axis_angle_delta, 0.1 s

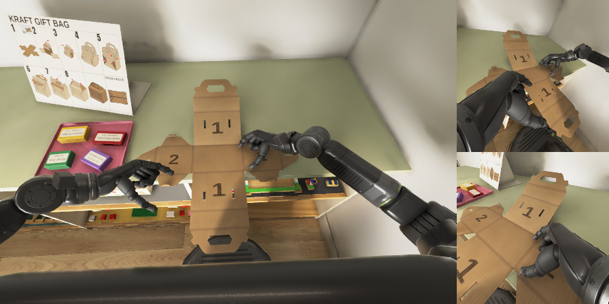R 412 -78 815, -20 57 -80, 94 34 0, 51, tips 16 2 125, 15 92 125, 6 44 75, -10 41 66, -22 39 59. L 262 160 914, -27 -75 -60, -95 30 5, 59, tips 15 4 124, 15 -97 125, 6 -44 74, -10 -40 66, -22 -40 59. Base. Head -2 57. Camera 71 -2 1389, 52 -2 -85, -4 -100 0

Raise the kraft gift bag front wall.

right position: -0.5 0.0 -1.1; rotation: -0.79 0.56 -0.25 0.5; gripper: 5.6; thumb: -0.5 -0.5 -0.2; index: -0.1 0.2 0.0; middle: 0.0 0.0 0.0; ring: 0.0 -0.1 0.0; little: 0.0 0.0 -0.1
left position: -4.5 0.6 -3.6; rotation: -0.87 -0.10 -0.49 4.1; gripper: 5.9; thumb: 0.0 0.0 0.0; index: 0.0 0.0 0.0; middle: 0.0 0.1 0.0; ring: 0.0 0.0 -0.1; little: 0.1 0.0 -0.1
base: 0.0 0.0 0.0
